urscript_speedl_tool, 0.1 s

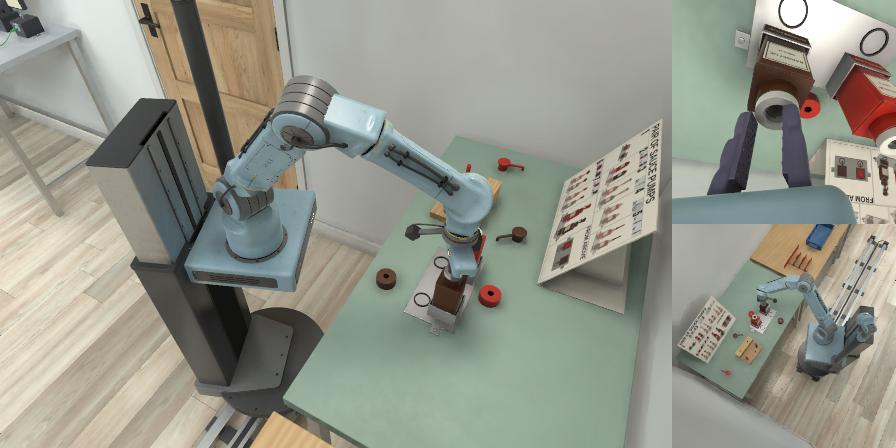R 215 761 608, 0 100 0, 0 0 100, 24. Base. Camera 925, -3 72 70, 100 4 0

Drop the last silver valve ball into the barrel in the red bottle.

speedl(in_tool([-0.002, 0.022, -0.009, 0.00, 0.00, 0.00]), a=5)
rq_move(169)
set_base([0.000, 0.000, 0.00])
